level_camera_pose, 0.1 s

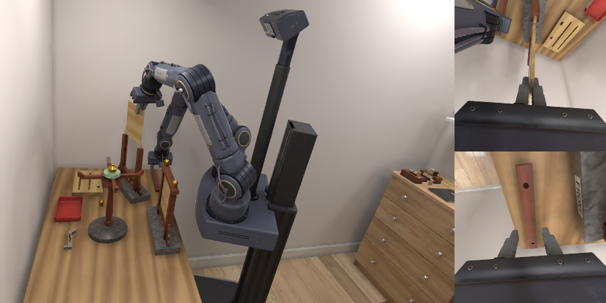R -198 757 1383, -11 94 32, -95 0 -32, 44. L -288 425 1265, -32 86 39, -77 0 -64, 5. Base. Camera 817, 8 39 92, 98 -20 0
R450689596489594532405500468044 L428606566468586539423500436005 B500500500

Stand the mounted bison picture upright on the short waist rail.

L428608566468586539423500436000
